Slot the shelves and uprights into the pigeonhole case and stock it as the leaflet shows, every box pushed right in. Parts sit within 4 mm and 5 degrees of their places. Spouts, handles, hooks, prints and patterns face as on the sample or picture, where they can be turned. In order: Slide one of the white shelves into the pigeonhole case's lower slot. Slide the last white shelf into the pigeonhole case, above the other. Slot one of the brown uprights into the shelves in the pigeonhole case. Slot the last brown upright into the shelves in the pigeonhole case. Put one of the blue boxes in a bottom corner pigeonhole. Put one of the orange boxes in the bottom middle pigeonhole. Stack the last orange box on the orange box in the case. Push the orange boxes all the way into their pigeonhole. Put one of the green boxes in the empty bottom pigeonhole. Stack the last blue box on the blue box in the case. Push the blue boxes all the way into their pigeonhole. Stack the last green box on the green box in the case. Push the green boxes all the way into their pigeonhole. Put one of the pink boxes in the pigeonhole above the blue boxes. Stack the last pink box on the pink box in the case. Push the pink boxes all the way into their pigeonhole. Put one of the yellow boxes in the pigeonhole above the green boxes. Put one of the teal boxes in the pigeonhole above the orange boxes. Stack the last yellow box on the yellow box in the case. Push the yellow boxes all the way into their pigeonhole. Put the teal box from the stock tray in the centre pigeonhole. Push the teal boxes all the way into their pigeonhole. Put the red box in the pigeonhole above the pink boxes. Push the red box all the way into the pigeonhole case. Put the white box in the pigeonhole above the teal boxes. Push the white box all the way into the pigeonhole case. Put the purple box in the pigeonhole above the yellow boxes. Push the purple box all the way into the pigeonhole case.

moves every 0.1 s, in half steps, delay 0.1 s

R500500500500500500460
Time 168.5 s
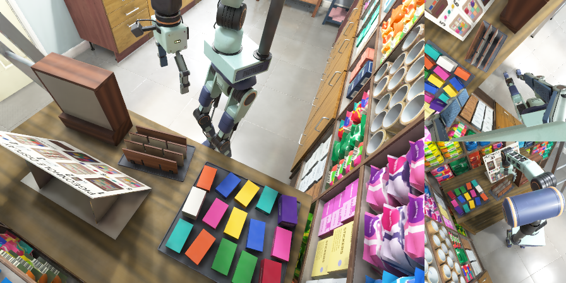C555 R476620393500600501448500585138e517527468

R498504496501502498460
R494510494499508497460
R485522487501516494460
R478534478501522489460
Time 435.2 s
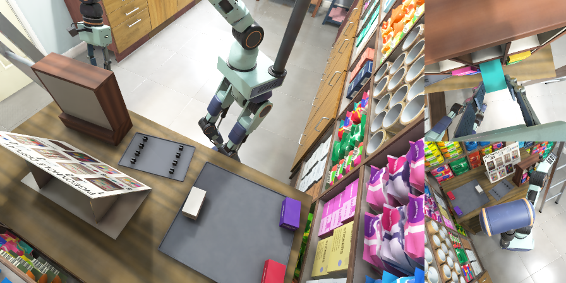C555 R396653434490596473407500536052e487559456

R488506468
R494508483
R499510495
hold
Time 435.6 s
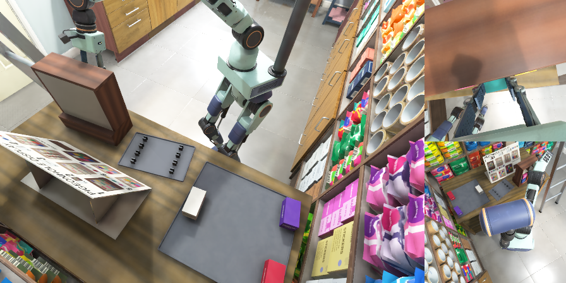C555 R393654426490596473407500536052e485562453

hold
hold
R499502502500500500510
hold
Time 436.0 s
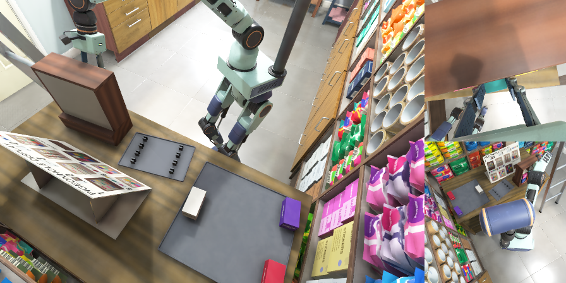C555 R393655426490596473407500536052e485562453

hold
hold
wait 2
R505506512
R509514524
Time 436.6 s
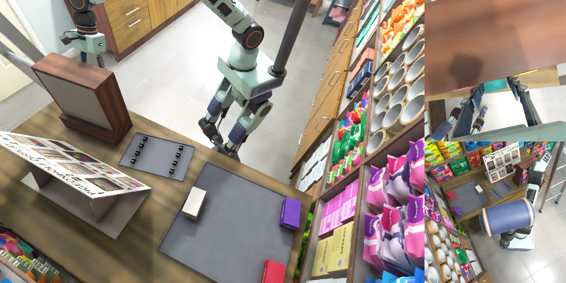C555 R393655426490596473407500536062e485562453

R513522537498500499500
R517526542
R512518532
R507508516
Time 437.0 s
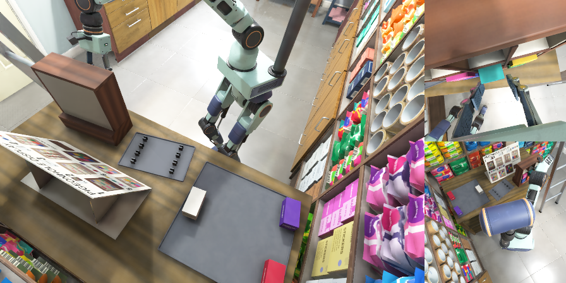C555 R396659433490596472407501536062e485560456

hold
hold
R499500502500500500468
hold
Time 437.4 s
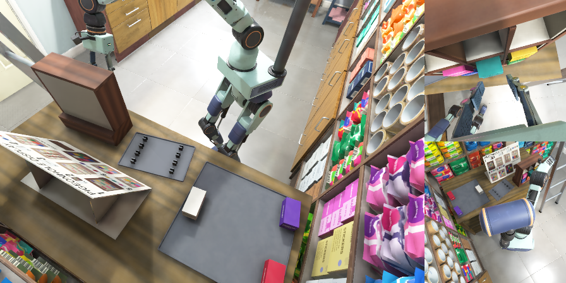C555 R397660435490595472407501536062e486560457

hold
hold
hold
hold
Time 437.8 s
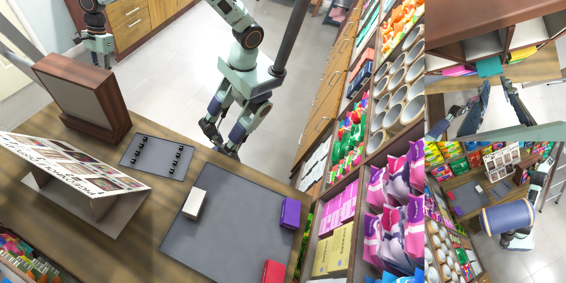C555 R397660435490595472407501536030e486560457

R499500497
R497500489
R492500477
R488500468
R488500465
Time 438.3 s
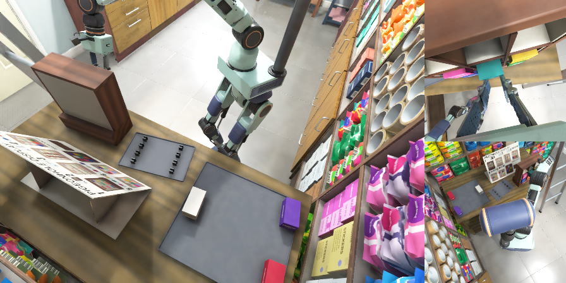C555 R396660433490595472407501536030e485561456

R492500474
R495500488
hold
hold
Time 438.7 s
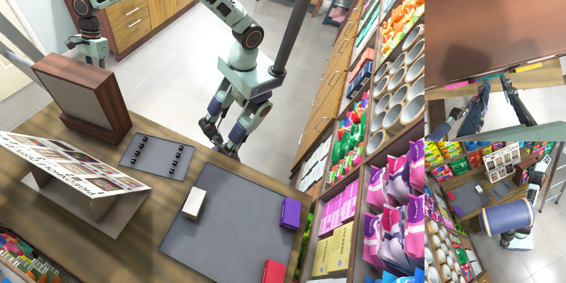C555 R394660428490596472407501536030e484563454

R505500515500500500537
R518498524
R550492517503502499500e541462496
R583486497505502499500
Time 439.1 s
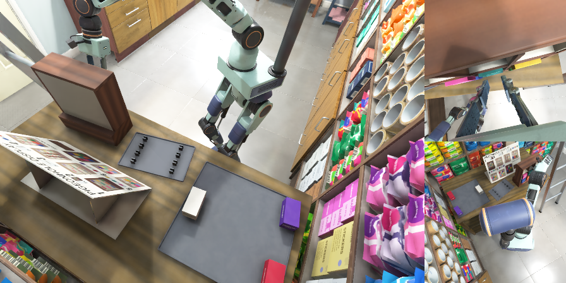C555 R395660430490596472407501536040e485561455

R600484474507502500500
R603486465507502500500
R600488458
R598488454505500499500
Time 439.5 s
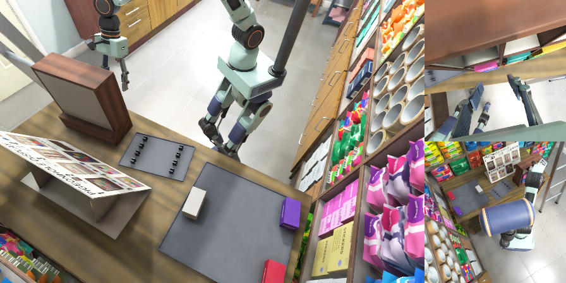C555 R415657427489597476407499538067e501549453

R598490450
R595492446504502498500
R595494444504502498500
R592496444
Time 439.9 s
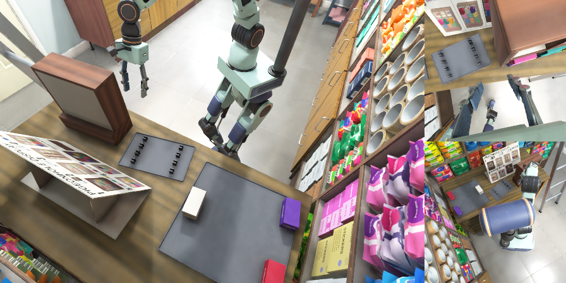C555 R436655416489597479408498538067e516542453

R592496440
R590498439501500498500
R589500438
R590500436
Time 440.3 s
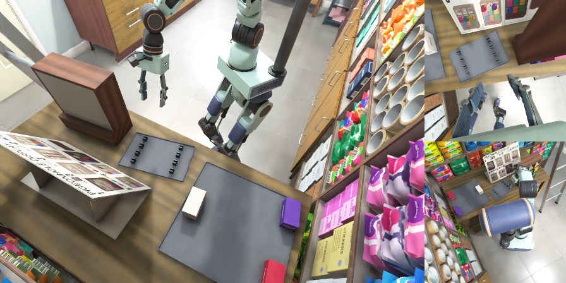C555 R456654403489597481408497539067e527538455

R589500433498500499500
R584502433497500501500
R585504431497500501500e530500487
R585504429497500501500
